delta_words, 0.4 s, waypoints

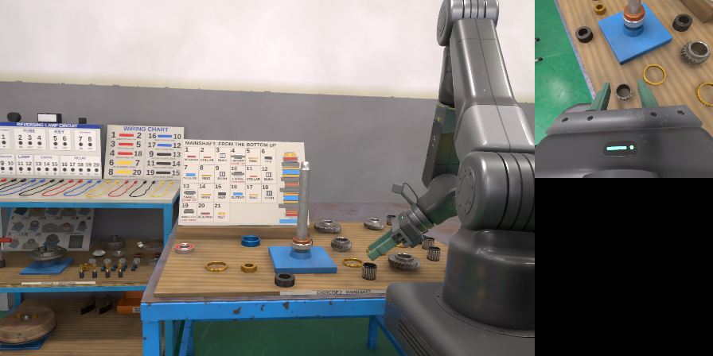R 275 321 921, -69 70 21, 28 -1 96, 49. Base. Camera 403, 1 16 99, 100 -3 0

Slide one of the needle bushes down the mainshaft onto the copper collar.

R right 6 down 4 near 3 tipaway 0
